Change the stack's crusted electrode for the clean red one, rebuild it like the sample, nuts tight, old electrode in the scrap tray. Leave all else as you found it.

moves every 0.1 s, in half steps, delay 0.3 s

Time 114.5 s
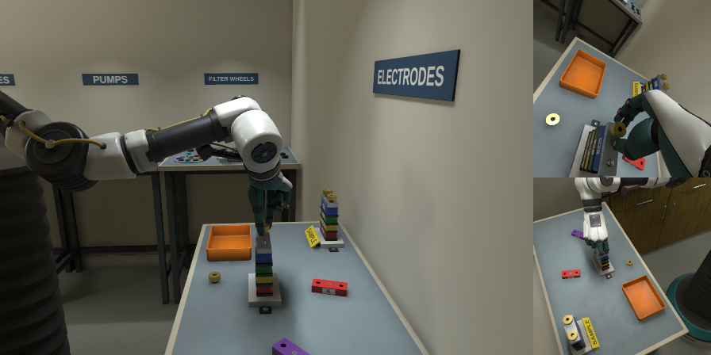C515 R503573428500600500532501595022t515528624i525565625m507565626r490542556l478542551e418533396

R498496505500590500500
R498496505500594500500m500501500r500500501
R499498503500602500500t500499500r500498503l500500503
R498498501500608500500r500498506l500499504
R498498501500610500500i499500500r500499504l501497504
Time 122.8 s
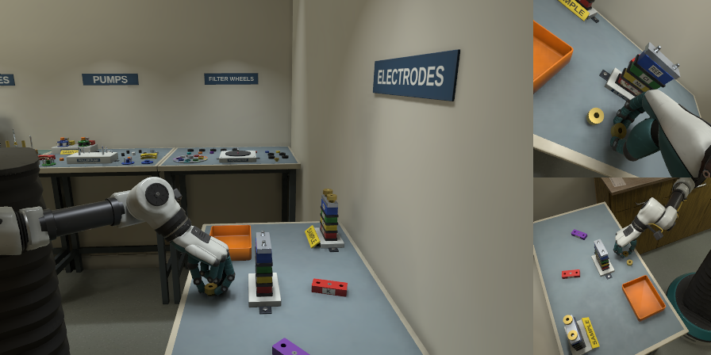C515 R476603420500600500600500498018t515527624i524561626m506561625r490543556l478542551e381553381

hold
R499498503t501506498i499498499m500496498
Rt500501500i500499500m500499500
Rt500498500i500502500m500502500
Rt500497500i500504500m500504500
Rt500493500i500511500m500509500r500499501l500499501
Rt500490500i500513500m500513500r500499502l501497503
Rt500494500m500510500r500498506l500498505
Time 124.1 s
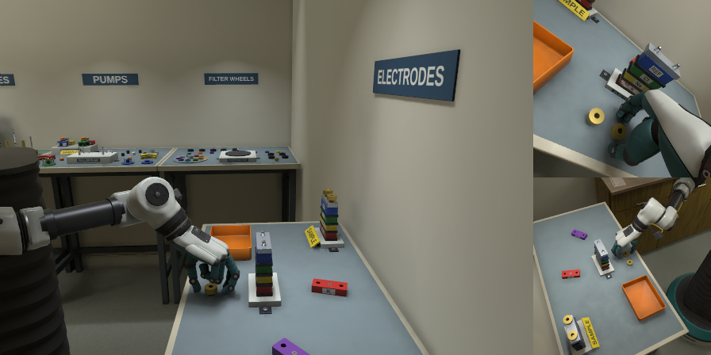C515 R476603420500600500600500498043t515518625i524576626m506575625r490540561l478539556e381553382

R499452503l500500502
R501426502r500501501
R507404501r500501501l500500502
R520394503500498500500r500501501
R539396505r500500501
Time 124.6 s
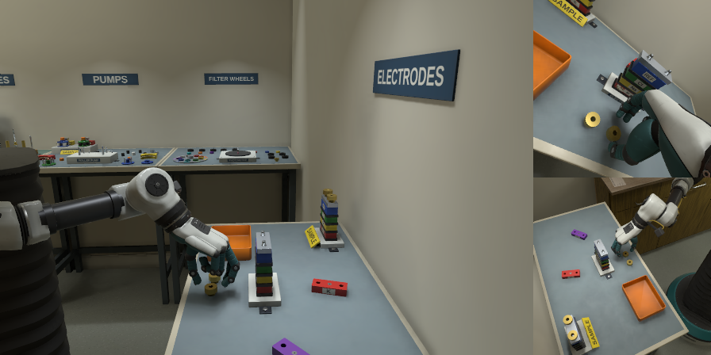C515 R476595420500600500600500498042t515518625i524576626m507575625r490539565l479539559e384548377

R560406507500496500500
R576420508500494500500
R583440509500492500500
R577466510500492500500
R560496507
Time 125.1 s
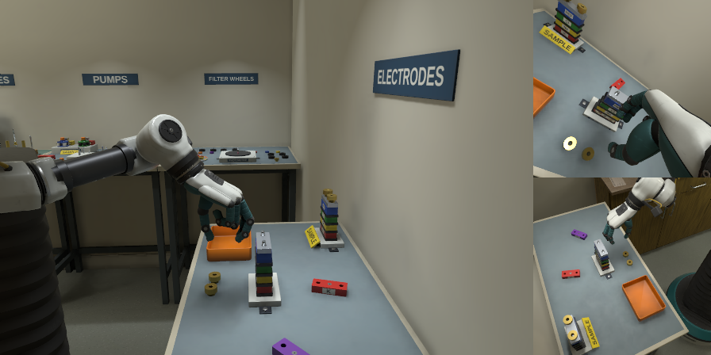C515 R488570421500600500600500501042t515518625i524576626m507575625r490540566l479539560e398536374

R540524504500496500500
R523546501499498498500
R510552502
R501540502
R498522501
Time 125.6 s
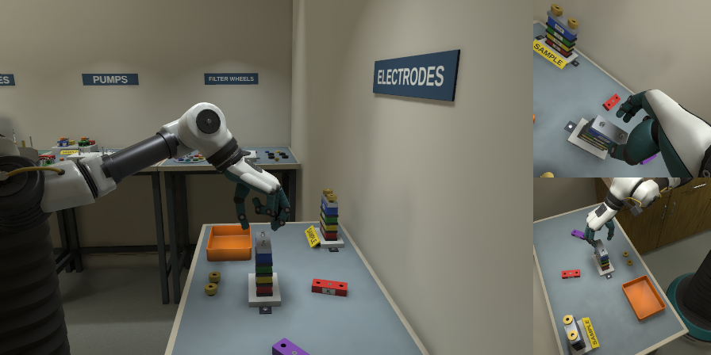C515 R503572422500600500600500506042t515518625i524576626m507575625r490540566l479539560e406543391

hold
hold
hold
hold
hold
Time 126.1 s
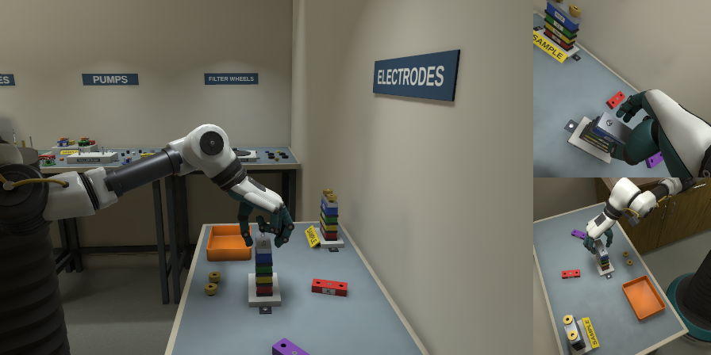C515 R503578422500600500600500506042t515518625i524576626m507575625r490540566l479539560e404546393

R496496500
hold
hold
R498496501
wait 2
Rt500505500i499494500m500495500
hold
Rt500505500i500494500m500495500
Rt500505500i500494500m500495500
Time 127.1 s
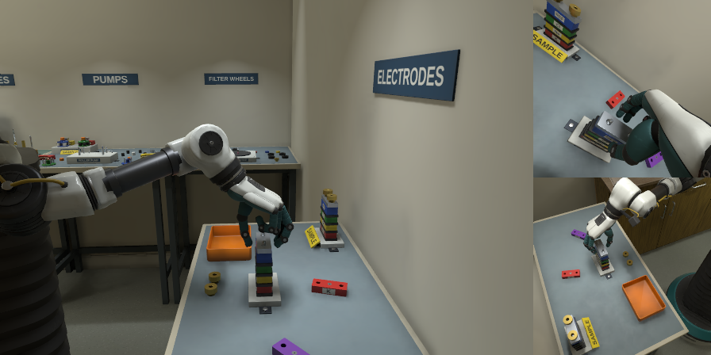C515 R503578422500600500600500506042t515518625i524576626m507575625r490540566l479539560e404546393

Rt500504500i500494500m500495500
Rt500505500i500494500m500495500
Rt500505500i500499500m500495500
Rt500505499i499496499m500498499l500500499
Rt501511497i499493498m499496498r500501498l500500497
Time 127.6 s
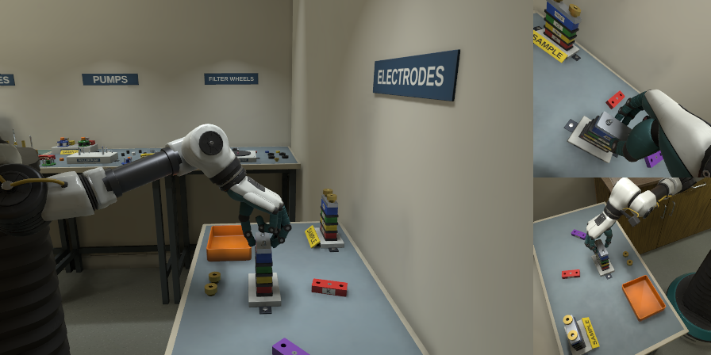C515 R503578422500600500600500506026t515526625i524567626m507567625r490540566l479539560e404546393

Rt501516495i499490497m499493497r500500497l501500497
R496492502r500500497
R496482502t501516495i499489497m500492497r500500497l501501497
R496466502t501516496r500500497
R496446502r500500497l500500498
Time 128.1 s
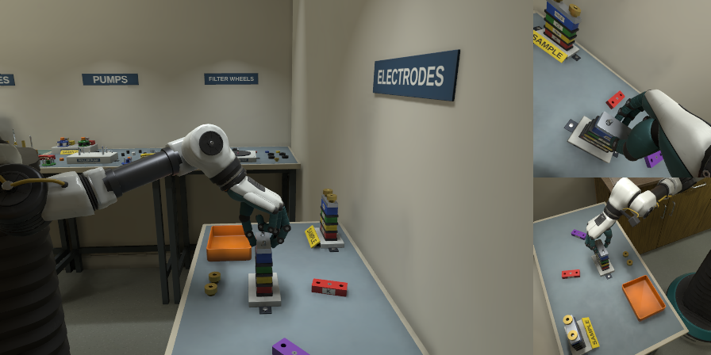C515 R503578422500600500600500506023t515528624i524566626m506566625r490540564l479539557e404546393

R489438501r500500497l500500498
R477448503500502500500
R461470507t502517495i498491497r500501497l500501498
R440496511501504502500
R424514510500506500500
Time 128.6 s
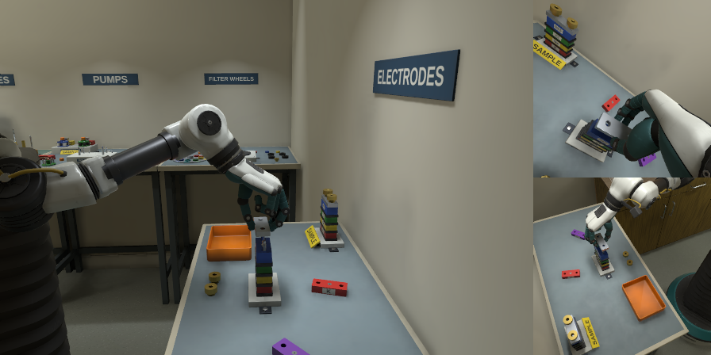C515 R501567422501600500600499505023t514527624i524565626m507566625r491540559l479540553e406542389

R412532512500508500500t503517495r499501499l500501499
R414546513500508500500
R430564512501506502500
R451580510501504502500r500501499
R474592507
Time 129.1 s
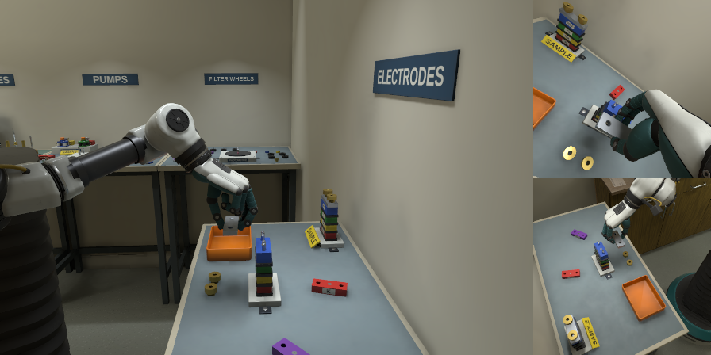C515 R483572425501600500600499499023t515527624i524565626m507566625r490542557l478541551e395540376

R489594506
R497580504
R499558503
R498536501
R498520501
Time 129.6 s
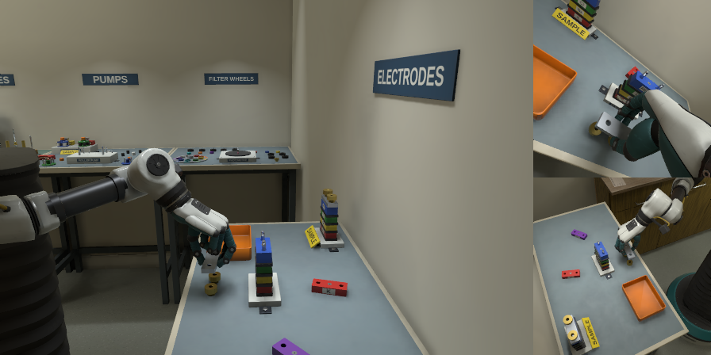C515 R476595426500600500600500498023t515527624i524565626m507566625r490542556l478541551e383554384

hold
hold
hold
hold
hold
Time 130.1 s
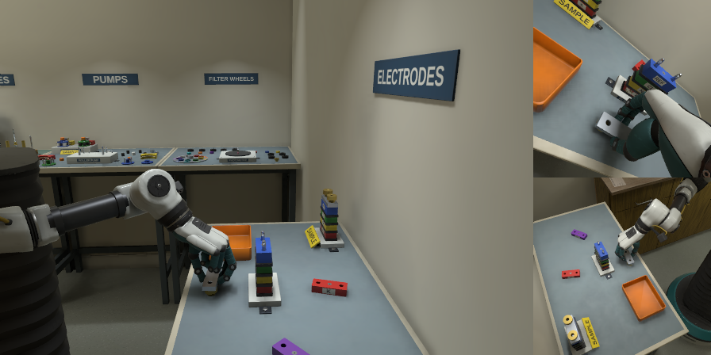C515 R476600426500600500600500498023t515527624i524565626m507565625r490542556l478541551e381556386

hold
R499498503
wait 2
Rt501514496i499492498m499494498r500501500
Rt501506499i500496499m500497499
Rt500499500i500501500m500501500r500499500
Rt500497500i500503500m500503500r500499500
Rt500496500i500505500m500505500
Rt500487500i500515500m500514500r500500503l500499501
Rt500485500i500517500m500516500r500499504l501498505
Ri500512500r500497504
Rr500499506l500499503
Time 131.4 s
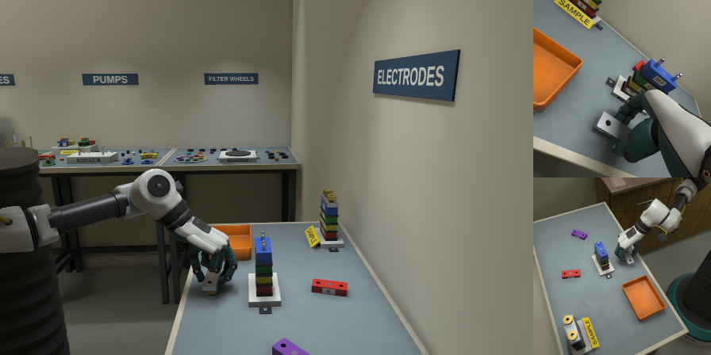C515 R476600426500600500600500498036t515521625i524572626m507572625r490542557l478541551e381557387

Rl500500502
R501496502l500500502
R501484502500502500500r500500502
R501466502l500500502
R503438501502508499500
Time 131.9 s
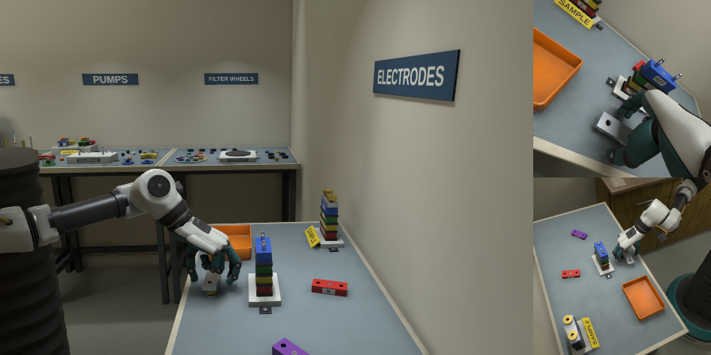C515 R476600426500600500600500498060t515509624i524584626m506584625r490540564l478539557e381557387

R506416499506516499500
R512408498511526499500l501500501
R516414496512534498500
R514430497511534499500
R511452499508526498500
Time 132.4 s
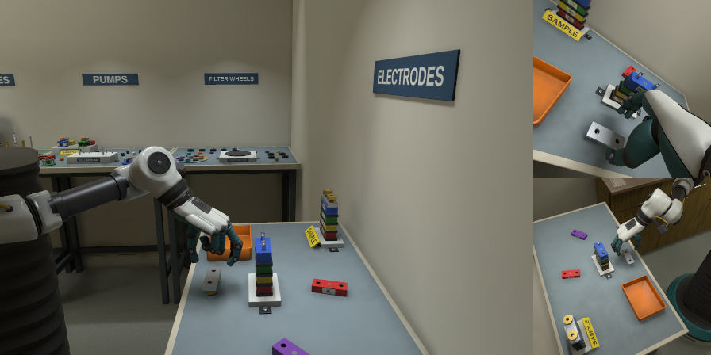C515 R478585426501600504599500487060t515509624i524584626m506584625r490540566l478539559e387550381

R507474501504514500500
R501490502502504499500
R498496501
hold
hold
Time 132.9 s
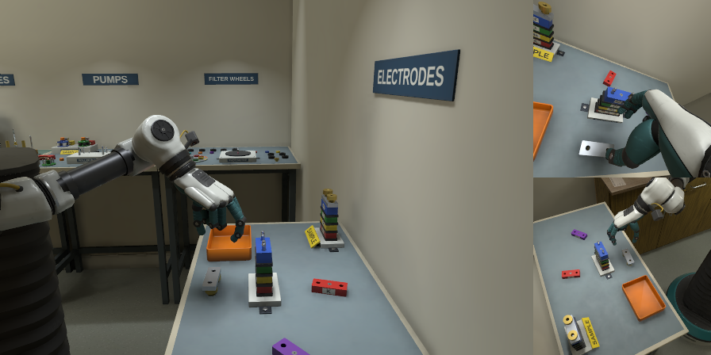C515 R480575425503599511595500468060t515509624i524584626m506584625r490540566l479539560e392546380

Ri499501500
Rt500496500i498505500m499491498
R499498503t500489500i495513500m498474485
Rt500483500i493518499m499465467
Rt500483499i493515498m501471456
Ri496508498m501486467
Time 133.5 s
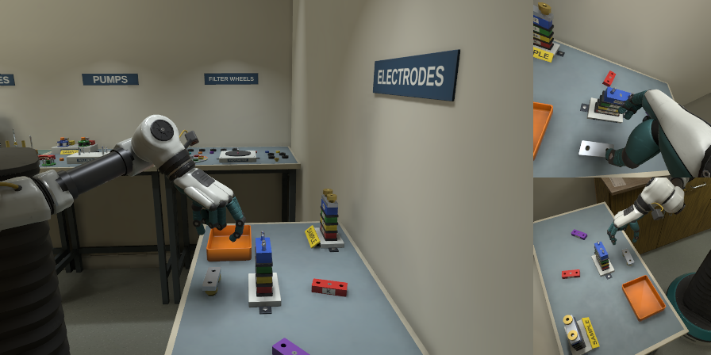C515 R480574425504599511595500468062t515505625i522590626m505573621r490540566l479539560e392546380

hold
Rm500499494
hold
hold
hold
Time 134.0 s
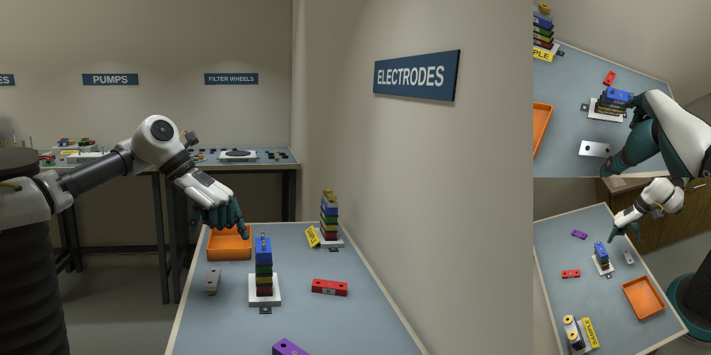C515 R480575425504599511595500468071t515488623i515605624m506544575r490540566l479539560e392546380

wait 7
R503496501504510498500t500514501i500491501
R509496500507524496500t500515501i500488501
R519496497512542494500t500508501i500488501
R525496496520558490500t500504500
R529496494521568484500t500506500i500496500
R530496493519572481500t500511500i500492500m500500498r500500498l500500498
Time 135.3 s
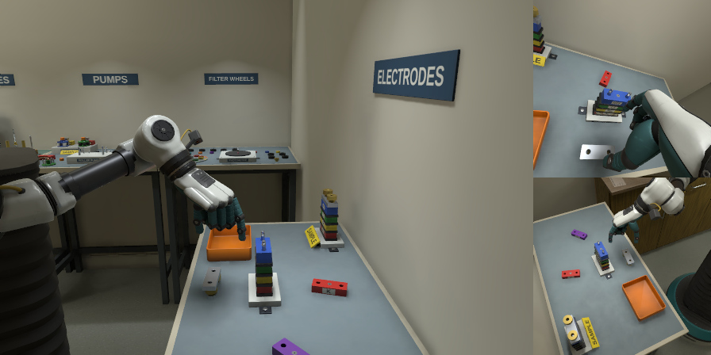C515 R482574424508599515589500454052t515501624i515593625m506544574r490540566l479539560e392549384

R529494494516574478500t500504500i500497500m501500500r499500500l500499500
R529494496515574477500t500497500i500502500m500500501r500500501
R529496499510570477500m500500501l500500501
R527496500506564477500t500496500
R518496500503550480500
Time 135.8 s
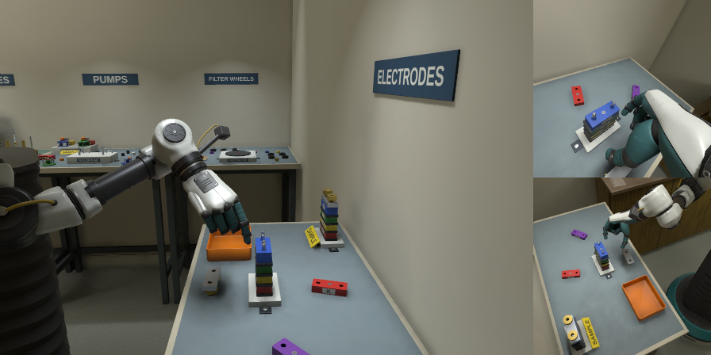C515 R491573423536592517544500410043t515507624i515587626m506544574r490540565l479539559e395558404

R512496501502534486500
R504496500501518493500
hold
R497496499
hold
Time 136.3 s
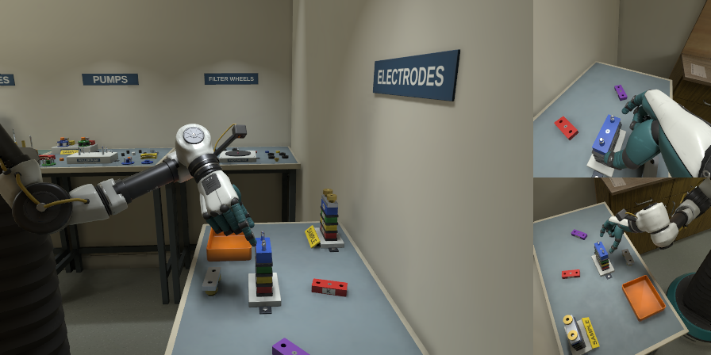C515 R497573422553585503507500400048t515503624i515590626m506544574r490540566l479539560e398559418

hold
hold
hold
R497496499
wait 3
R503508501t500493500i500507500
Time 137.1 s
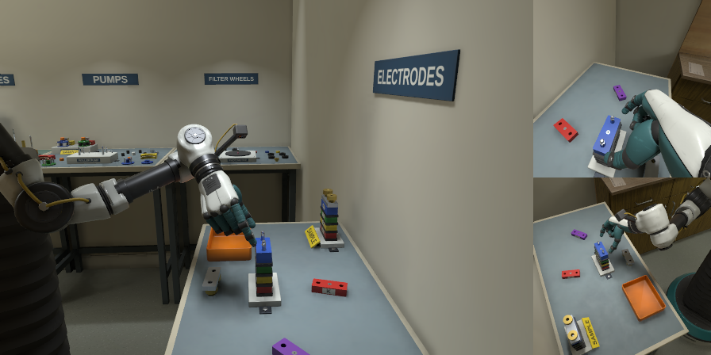C515 R497573422553585503506500400048t515503624i515590626m506544574r490540566l479539560e399559419

R510520502
R517530502t500495500
R522534502
R517528502
R510516502
R504504503
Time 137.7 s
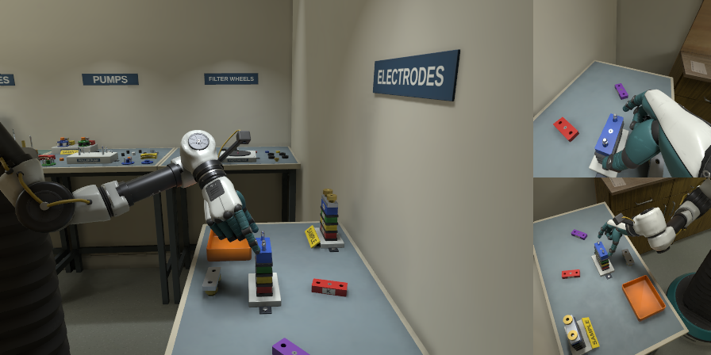C515 R500578422553585503506500400058t515497624i515597626m506544574r490540566l479539560e400558421

hold
hold
hold
Rt500505500i500495500
hold
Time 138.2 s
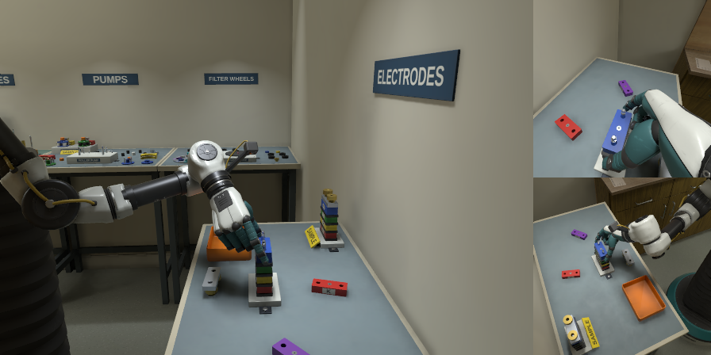C515 R502582422553585503506500400058t515497624i515597626m506544574r490540566l479539560e400558422

hold
Rt500504500i500496500
Rt500504500i500496500
Rt500504500i500496500
Rt500501500i500501500
Rt500504500i500495500m500500499r500500499
Rt500510500i500489500m500500497r500500497l500500498
Rt501514500i501485500l501500497
Rt501514500m500500497r500500497
Rt501516499i501485499m500500497r500500497l501501497
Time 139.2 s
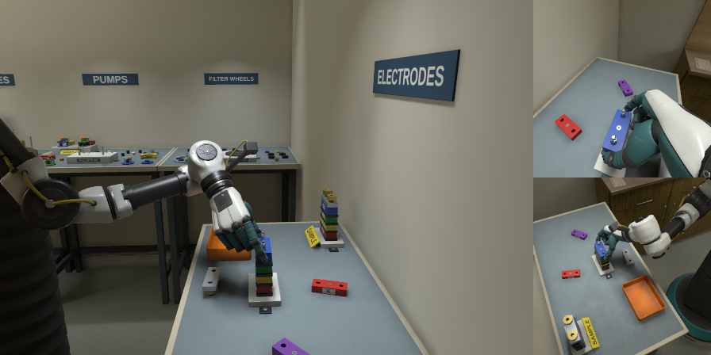C515 R502582422553585503506500400046t515505624i515588625m506544573r490540565l479539559e400558422

R497490499m500500497r500500497
R497478499m500500497r500500497l500500498
R498456501m500500497r500500497l500500498
R496432502
R496416502m500500497r499501498l500501498
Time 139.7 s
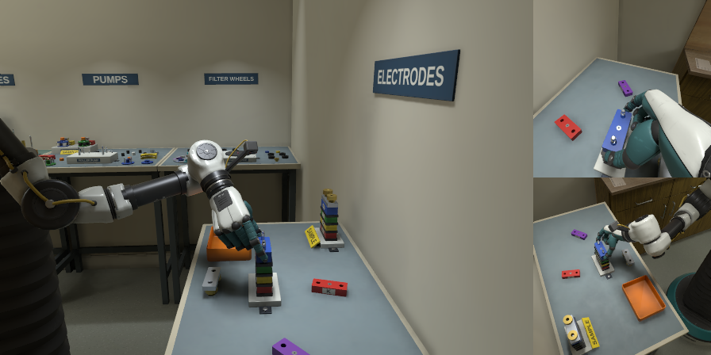C515 R502581422553585503506500400045t515505624i515587625m506544568r491540560l479540555e401558422

R499408503
R504420512500498500500
R508446520500494500500t500515500m500501498r500501499l500501499
R518482534500490500500
R525522548500488500500
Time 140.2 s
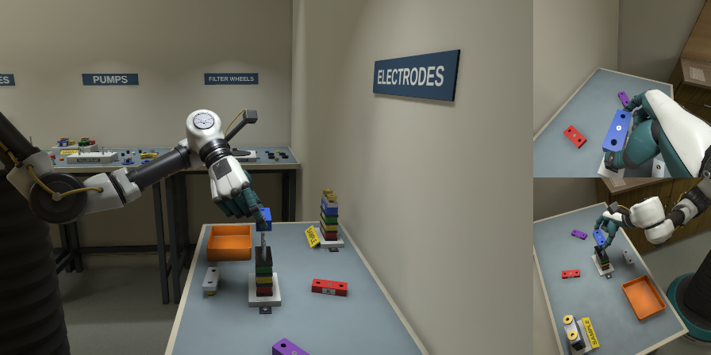C515 R503562423553585503506500400045t515505624i515587625m506544564r490541558l479541552e406554422

R530552559500486500500r500501499
R533572564500484500500
R537578567501482497500
R537582567501482497500
R534588561501484497500
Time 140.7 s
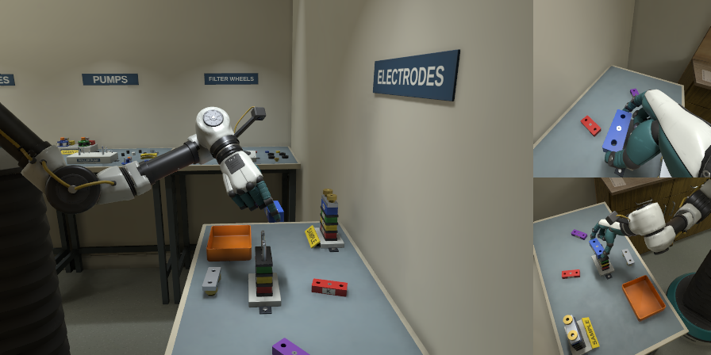C515 R509567433552585508516500401046t515505624i515587625m506545563r490542557l478542552e408553430

R528594553500486500500
R519594540500490500500
R510586524502494499500
R502566508
R498540501
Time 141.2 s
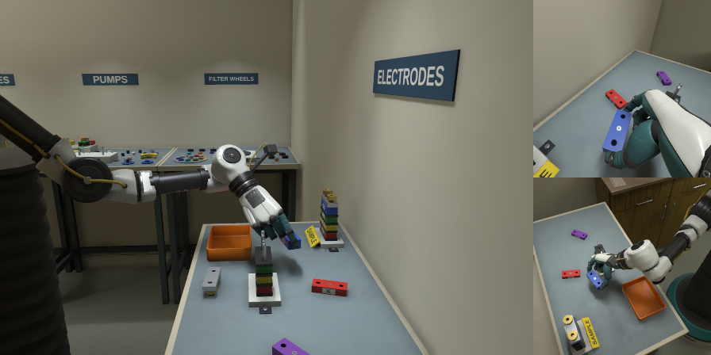C515 R518593450550585516530500405046t515505624i515587625m506545563r490542556l478542551e409549444

R496518500
R496504500
hold
hold
Rt501508500i500493500
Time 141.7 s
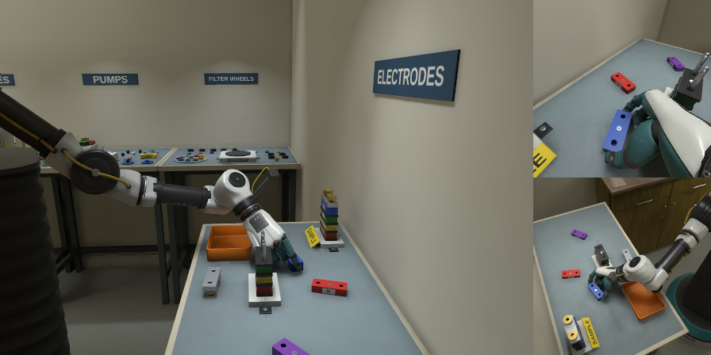C515 R519603451550585517531501405046t515505624i515587625m506545563r490542556l478542551e411547446

Rt499500500i500500501
Rt500498500i500502500
Rt500496500i500504500
Rt500490500i500511500m500499503r500499502l500499501
Rt500490500i500510500m500500506l500498504
R498496501t500495500m500500506r500499506l500499503
Ri500500499m500500506r500499504l501498503
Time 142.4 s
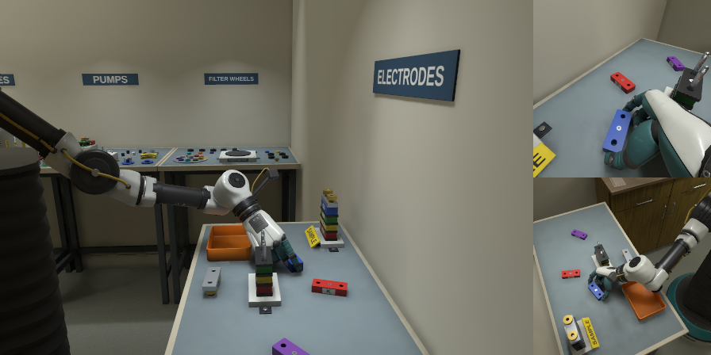C515 R519603451550585517531501405051t515502624i515591625m506545563r490542556l478542552e411547446

R498486501i500499500m500499505l501499504
R496470500m500499504r500500502l501499504
R496444500r500500502l500501503
R496416497r500500502l500500502
R492394489499502498500m500500501r500500502l500500501
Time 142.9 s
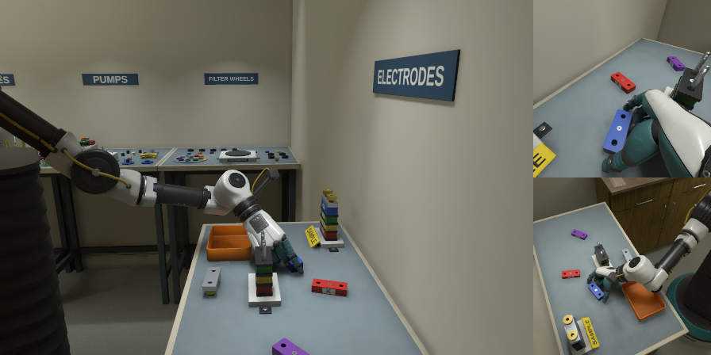C515 R519602451550585517531501405061t515495625i515599625m506544572r490540562l479539557e410548446

R482390473498506501500r500500502
R470400455500512500500
R461416437500516500500
R453432423500520500500
R450444418500522500500
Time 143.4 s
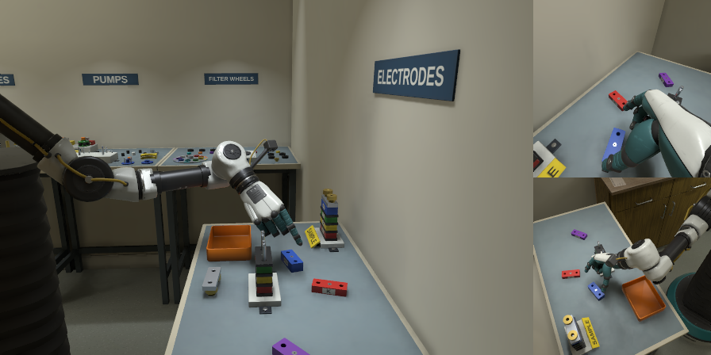C515 R518582448551585516529500404061t515495624i515598625m506543574r490540565l479539560e409550442

R451462424500522500500
R460486435498518501500
R469520453498514501500
R479552468500510500500
R486572482
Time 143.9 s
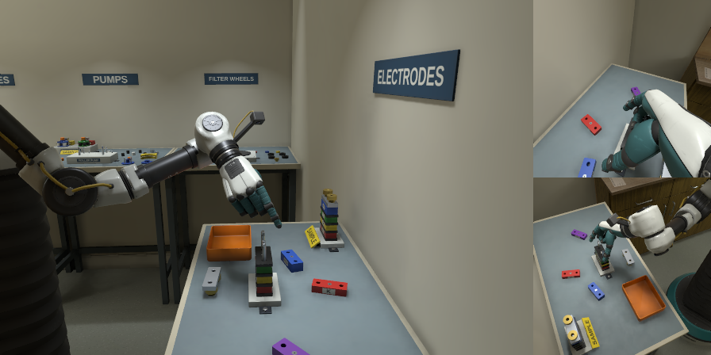C515 R506566428553585507511501401061t515495625i515598625m506543574r490540566l479539560e405555425

R494576492
R497562499
R496540502
R496518502
hold
